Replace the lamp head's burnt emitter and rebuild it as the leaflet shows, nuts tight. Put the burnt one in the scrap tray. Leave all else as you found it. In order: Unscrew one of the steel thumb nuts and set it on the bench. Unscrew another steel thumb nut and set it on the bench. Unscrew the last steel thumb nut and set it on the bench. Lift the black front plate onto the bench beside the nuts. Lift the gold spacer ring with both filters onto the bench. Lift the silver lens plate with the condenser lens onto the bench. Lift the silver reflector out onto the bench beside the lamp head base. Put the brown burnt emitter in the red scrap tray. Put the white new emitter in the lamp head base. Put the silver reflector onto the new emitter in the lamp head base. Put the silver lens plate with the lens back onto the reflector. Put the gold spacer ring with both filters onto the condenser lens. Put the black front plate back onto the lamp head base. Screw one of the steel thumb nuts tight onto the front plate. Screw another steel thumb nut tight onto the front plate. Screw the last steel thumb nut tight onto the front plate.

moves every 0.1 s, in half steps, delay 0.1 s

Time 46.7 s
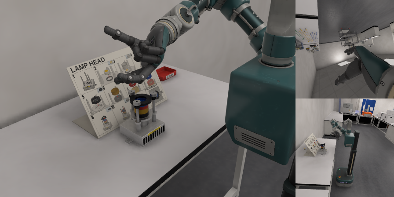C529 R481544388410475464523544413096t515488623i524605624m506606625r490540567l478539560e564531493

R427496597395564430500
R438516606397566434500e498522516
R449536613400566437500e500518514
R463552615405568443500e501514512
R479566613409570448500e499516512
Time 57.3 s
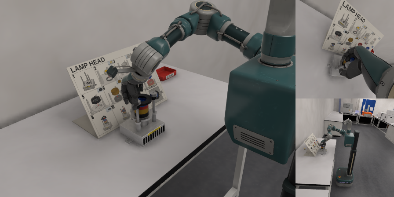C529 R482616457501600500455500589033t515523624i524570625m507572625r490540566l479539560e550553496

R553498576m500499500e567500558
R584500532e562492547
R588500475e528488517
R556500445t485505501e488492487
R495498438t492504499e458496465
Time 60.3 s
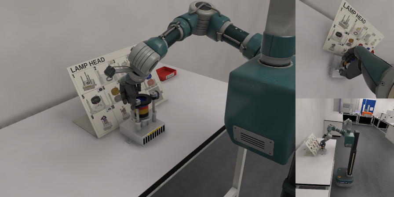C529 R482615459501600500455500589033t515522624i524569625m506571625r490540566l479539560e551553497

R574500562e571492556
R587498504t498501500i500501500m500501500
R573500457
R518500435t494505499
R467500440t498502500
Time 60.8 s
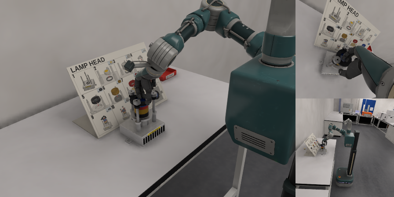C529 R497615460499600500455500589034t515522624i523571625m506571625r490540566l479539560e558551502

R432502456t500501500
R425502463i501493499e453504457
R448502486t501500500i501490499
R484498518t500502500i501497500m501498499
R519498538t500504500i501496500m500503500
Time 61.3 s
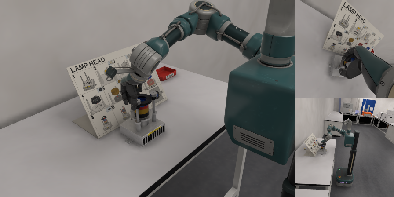C529 R484615456501600500455500589033t515524624i524569625m506573625r490540566l479539560e550552495

R538498532i500496500
R530500515t500503500i500495500
Rt500503500i500496500
Rt500498500i500495500
Rt500499500i499500500
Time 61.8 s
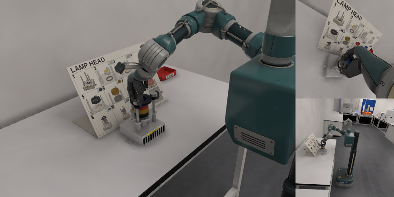C529 R489615460500600500455500589028t515527624i524564626m506576625r490540566l479539560e555552500

Rt501510498i499496499m500495499r500501499l500500499
R502500496500496500500t502520494i499492497m500490497r500500497l500500497
R502498496500478500500t502518495i499491497
R500498500502454500500t502517495i498489497m500494499r500500497l501501497
R498498502502424502500t502517495i498487496m500497500r500500497e558506545
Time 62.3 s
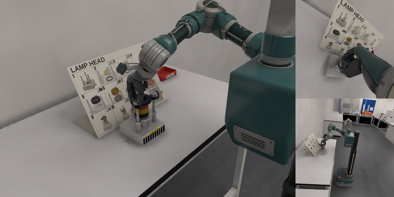C529 R490615460501600500442500581020t515530624i524564625m506566623r490540562l479540556e558552502

R498498500500400502500t503519494i498487496m500497500r500500497l501501498
R500496502500388502500t503522492i498486495m500497499r500500497l500500498
R498496502500386502500t503524491i498485495m500496498l500500498e583534553
R498496500500394502500t503526491i498483494m499495498r500501498l500500498e567522536
R498496500500404502500t503525491l500501498
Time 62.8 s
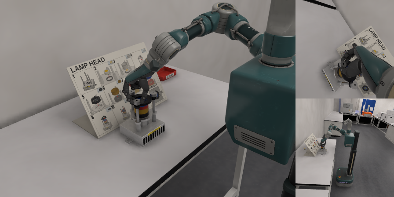C529 R490615460501600500400501504018t515531624i525564625m506564622r491540558l479540553e576558515

R498496500500412502500r499501498
R496496500500414502500
R496496498500414502500e495566511
R498498500500410502500i496482494r500502499l500501499
R498498500498406500500
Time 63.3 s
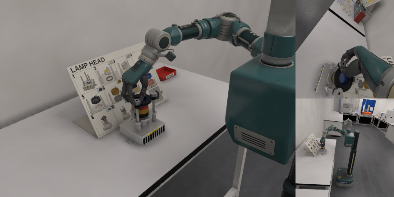C529 R490615460500600501425501434017t515532624i526564626m505563623r490541556l478542551e577570518

R498498498500398500500
R498498498500392500500
R500498496500386500500t505523491i495480493
R500500496500384500500e407512445
R500500496500384500500
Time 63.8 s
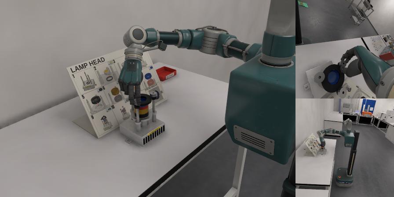C529 R489615460499600500509500400017t514532623i524565626m505564623r490543556l478542551e560579509

R502498496502384498500
R501498494502394498500
R501498494502414498500
R502498496502442500500
R502496498502472500500e490428481
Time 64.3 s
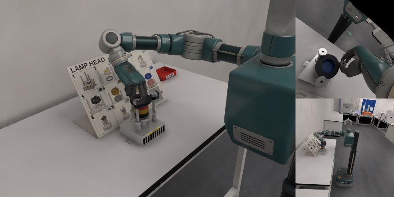C529 R489615460500600499575500434017t514532624i524565626m505564623r490543556l478542551e545579497

R502494498
hold
hold
hold
R504478500500502500500e502484500
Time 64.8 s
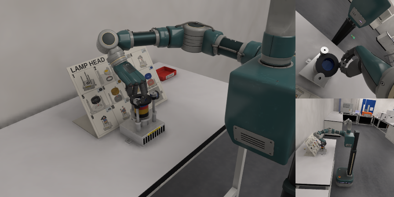C529 R489614460500600500580500440017t514532624i524564626m505564623r490543556l478542551e544569494

R506454503500506500500e508462501
R516440514500514500500e524454513
R523444527500524500500
R535464544500532500500
R545488555500536500500
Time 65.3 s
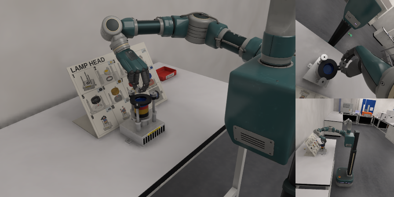C529 R493603466500600500570500428017t514532624i524564626m505564623r490543556l478542551e551561500

R554514568500546500500e585508568
R559530576500556500500
R562538579500566500500t505523492i497479492m501496499
R562544577498570500500
R559550574498570500500
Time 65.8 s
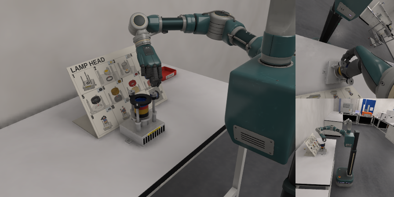C529 R508610485500600500526500404017t514532624i525564626m506564623r490543556l478542551e578566517

R554560566500568498500
R545572555500566498500e602530524
R535582544500566500500
R524592531500562500500
R514598518500556500500
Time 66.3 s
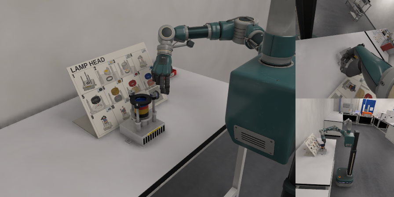C529 R518629499500600500469500405017t514532624i525564626m506564623r490543556l478542551e603575523

R507602507500550500500t506523491e542534501
R502600500502544502500
R502582498502532502500
R500558496500518502500
R500530498500508500500i495478491
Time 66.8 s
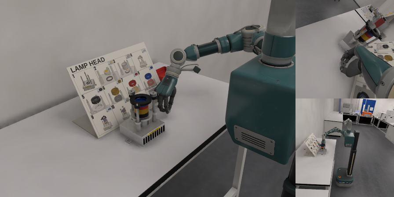C529 R519651500500600500440500420017t515532624i525564626m506564623r490543556l478542551e610582523

hold
hold
Ri498479492
hold
hold
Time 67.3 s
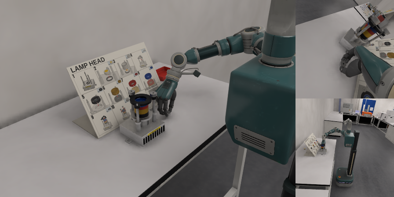C529 R519653500500600500439500421018t516531624i523564626m506563623r490543556l478542551e610583523

R500510498
R500520498
R500518498498500500500
hold
hold
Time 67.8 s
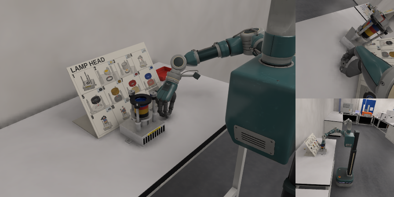C529 R519655500500600499439499421018t516531624i524564626m506563623r490543556l478542551e610585523

Rt503518494i497484494m500498499
R500500496t501506499i499494499m500499500
Rt500499500i500501500m500501500
Rt500499500i500501500
Rt500499500i500502500m500502500
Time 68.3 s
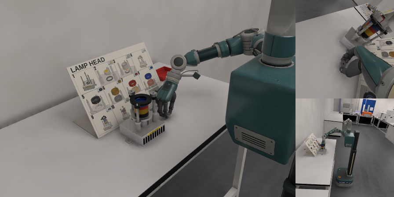C529 R519655500500600499439499421021t515529624i524566626m506564623r490543556l478542551e610585523

R502496496t500499500i500502500m500503500
R502472496500504500500t500494500i500507500m500507501r500499501l500499501e510480501
R499444494500514500500t500493500m500507502r500497503l500500503
R493422489502540500500t500495500i500504499r500498506l500499504
R487416479502566500500t500499500i500499499m500500501r500499504l501498506
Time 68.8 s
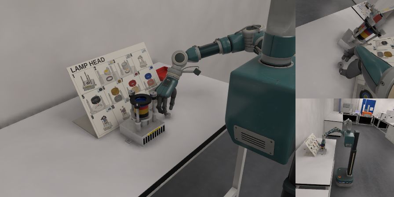C529 R519646499500600499430500429035t515522624i524572626m506572625r490540559l478542554e613579523

R487424473500576502500r500500503e529432492
R485438472498572502500r500500502l500500502e515432492
R485448472498568500500r500500502l500500502e501440492
R485454472498566500500r500500502e493462495
R485458472500568500500r500500502e488482499
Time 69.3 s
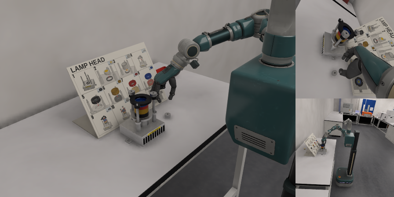C529 R515631494500600500401500483034t515523624i524571625m506571625r490540564l478540559e616564522

R485456472500572500500r500500502l501499501
R482454470498578498500
R480450468498584500500
R478448464500586500500e410448485
R478446464500586500500e396438472
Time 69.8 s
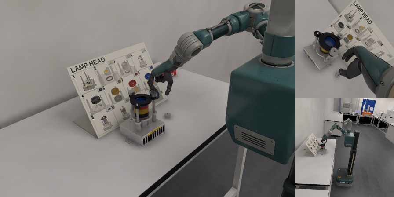C529 R511619487499600500413499549033t515523624i524571625m506571625r490540566l479539560e602556520

R477442462500586498500e391434461
R479446458498580498500e394440452
R477450456498572498500
R480480464500556496500
R485516474500540496500
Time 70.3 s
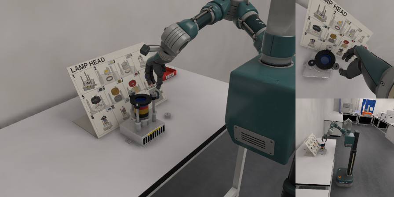C529 R505608478499600500460500591033t515523624i524571625m506571625r490540566l479539560e577543509

R494542485500522498500
R499548492
R502534496
hold
hold
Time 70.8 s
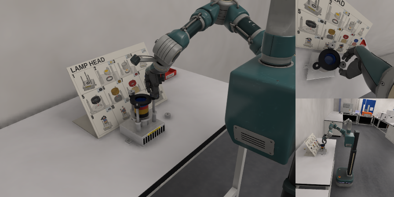C529 R504616476500600500469500595033t515523624i524571625m506571625r490540566l479539560e570547508

hold
R522500497
R542500499e529492511
R547498492
R532498480
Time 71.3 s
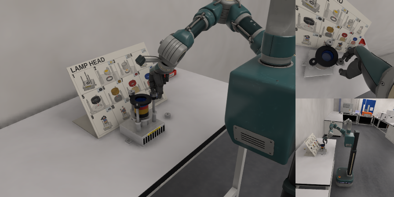C529 R511616476500600500469500595033t515523624i524571625m506571625r490540566l479539560e575545509

R492498469
R454500465
R426500471
R417500478i501493499
R437500516i501490499
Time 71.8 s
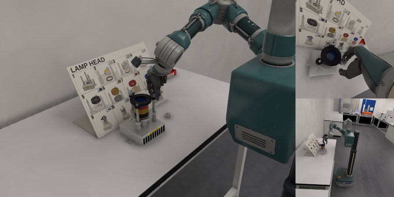C529 R501616472500600500470500595038t515523624i523572625m505578626r490540566l479539560e564546504

R475498559i500497500m501492499e531508523
R537498576i501500500m500498500e574502544
R583498551i500501500e586496542
R587500490e553492522
R568502446t488505500m500501500
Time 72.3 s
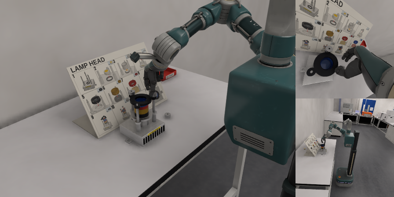C529 R508616480500600500469500595038t522517625i524570625m506570625r490540566l479539560e576546511

R510500434t491507499
R455498445t497502500
R425500465t499500500
R419500477i501493500
R439500515i500490499e488508497
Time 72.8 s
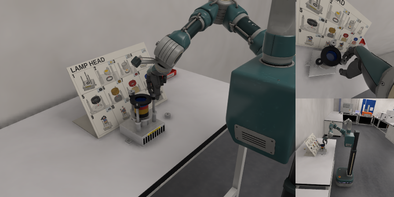C529 R501616472500600500470500595037t515523625i524572626m505577627r490540566l479539560e565546504

R475498559i500498500m501492499e531506523
R535498574m500498500e572504544
R582500549e584500542
R587498488i500501500e551492520
R568500444t486504500e503488496
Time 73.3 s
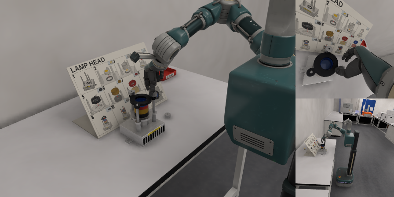C529 R508616480500600500469500595038t523517625i524570626m506570626r490540566l479539560e576546510

R510498434t490507499
R457500447t498502500
R425502465
R419500477i501494499
R437500516i501490499
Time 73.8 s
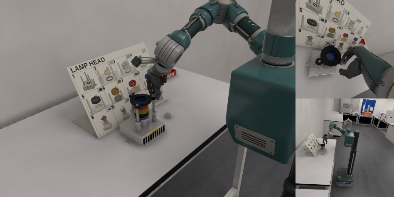C529 R501616472500600500470500595037t514523625i523572626m505577627r490540566l479539560e565546504

R475498559i501497500m501492498e529508523
R537498574i501500500m501498499e571502542
R582498549e586496542
R587500488m500501500e551494520
R568502444t485504499e502490496
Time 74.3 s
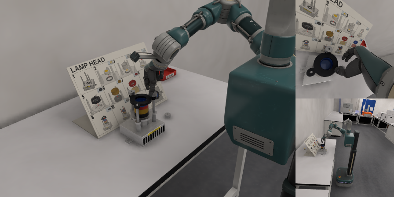C529 R508616480500600500469500595038t523517626i524570625m507570625r490540566l479539560e576546510

R512500434t489507498e461492478
R457498447t498501499e438496467
R425500465500500498500e436504467
R417500476i501494499e446508472
R439500515i500491499e485512496
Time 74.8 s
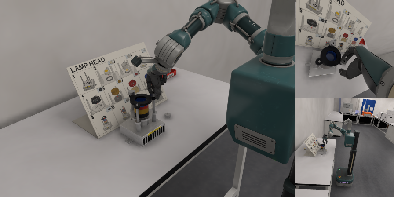C529 R501616472500600500470500595037t514523624i524572625m506577626r490540566l479539560e565545504

R475500559i500498500m501492499e529512525
R537498574m500498500e570506544
R582498549i500501500e584500542
R587498488m500501500e551492520
R568500444t486505500e503490496
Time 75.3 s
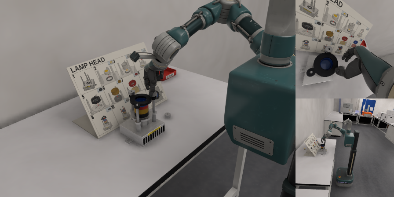C529 R508615480500600500469500595039t522517625i524570625m506570625r490540566l479539560e576546510

R510498434t491507499e459492477
R457500445t498502500e438498467
R425502465e433504466
R419500475t501500501i501494500e446508472
R439500515t501500500i501490499e486510498
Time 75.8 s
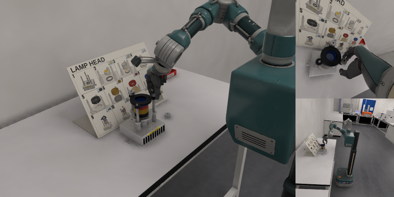C529 R501615472500600500470500595037t514523624i523572626m506577627r490540566l479539560e565545504

R477500559i500497500m500492498e529514525
R537498574i501500500m500498500e569506542
R582498549i500501500
R587498488i500501500m500501500
R568500444t486504500
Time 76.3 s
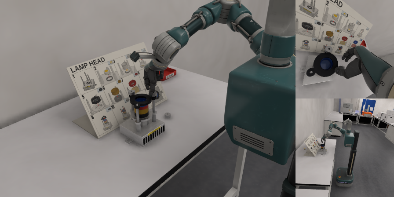C529 R508615480500600500469500595038t523517625i524570625m506570625r490540566l479539560e577546510

R510498434t490506499
R457500445t498502500e437492465
R425502465
R417500476t501500500i501494499
R437500516i501490499
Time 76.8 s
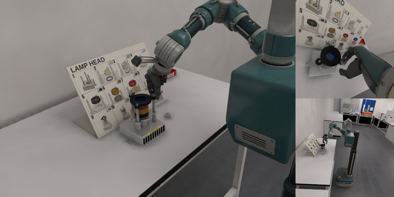C529 R501615472500600500470500595037t515523624i523572625m506577626r490540566l479539560e565545504

R475498559i500498500m501492499
R537498574m500498500
R578498549i500501500e581496541
R554500494m500501500
R513500456t485501501
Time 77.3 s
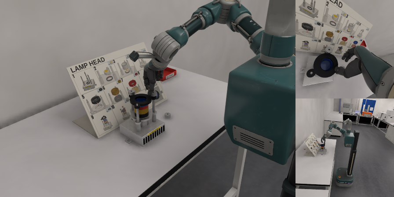C529 R505615481499600499469500595037t534518624i524570625m506570625r490540566l479539560e575546510

R495500458t479505500
R494500481t488505499
Rt497501499
Rt501500500
Rt503499500
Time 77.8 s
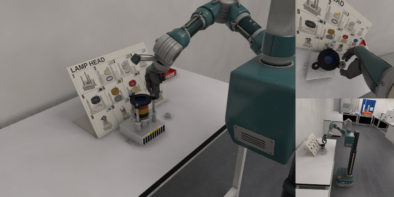C529 R505615477500600500469500595033t513523624i524570625m507571625r490540566l479539560e571545508

hold
hold
R497498494
hold
hold
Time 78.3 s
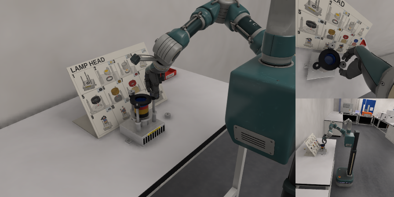C529 R504615476500600500469500595033t515523624i524570625m507571625r490540566l479539560e570545507

hold
R524500499
R544502499
R549500492
R532500482
R492500471e478494484
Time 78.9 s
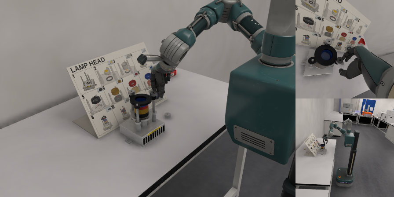C529 R512615475500600500469500595033t515523624i524571625m507571625r490540566l479539560e575545509

R454500465e450496472
R428498470e442502469
R416500474e446508472
R443502495i501489499e479508490
R486500520t500502501i500497500m500497499
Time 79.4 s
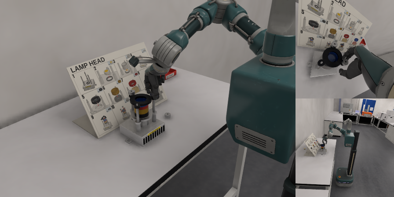C529 R499616471500600500469500595036t515523624i524572625m506575626r490540566l479539560e563545503

R526498535t500504500i500495500
R544498527i500495500m500503500
R531500510t500505500i500495500
Ri500495500
Rt500501500i500495500
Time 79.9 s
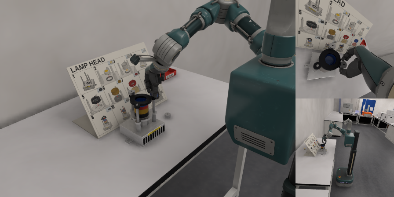C529 R505615476500600500469500595028t515527624i524565625m506575626r490540566l479539560e571545507

Rt501504499i500498499m500497499
Rt502515496i499493498m500492498r500501498l500500498
R502500498500496500500t503524492i498489496m499488497r500500497l500500497
R500498498500478500500t503526491i498487496m499490497r500500497l501500497
R500498500500454500500t504525491i497484495m500493498r500500497l501500497
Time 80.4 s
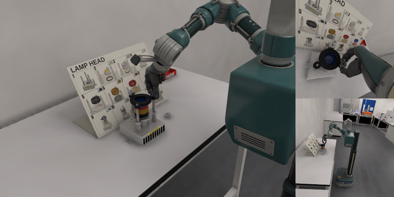C529 R505616476500600500466500594019t514531624i524564626m506565623r490540563l479539558e572546508

R500498502500424502500t504525491i497483494r500500497e571512536
R498498502502400502500r500500497l500500498
R498496502502386502500t505526490r500500497l500500498
R498496500502386502500l500501498e599540539
R498496500500396502500e581522523
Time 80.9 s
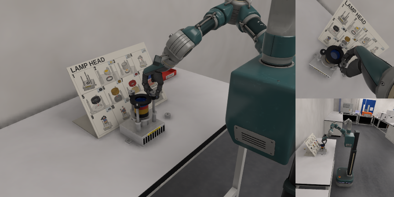C529 R505616476501600500411501545018t515531624i524563626m506564623r491540559l479539554e592552518

R498496500500406502500r499501498l500501498
R498496500500414504500
R496496500500416504500
R496496500500418502500r500502499l500501499e504560516
R496496500500414502500e486584516
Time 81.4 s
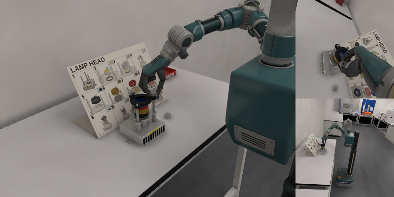C529 R505616476501600500405501469018t515531624i524564626m506564623r490541557l478541552e600560521

R498496500500408502500
R498496500500400502500
R498496498502392500500t503524491i497482494
R498498498500386500500
R498498498500384500500e400520474
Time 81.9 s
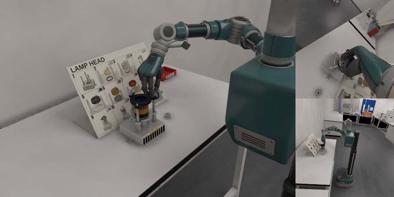C529 R504615476500600501461501408018t516532624i524565626m506564623r490542556l478541551e586575521

R500496498500384500500
R500496496502384500500e402498459
R502498496500390500500
R502496496500410500500e429484462
R502496496500436500500e452472471
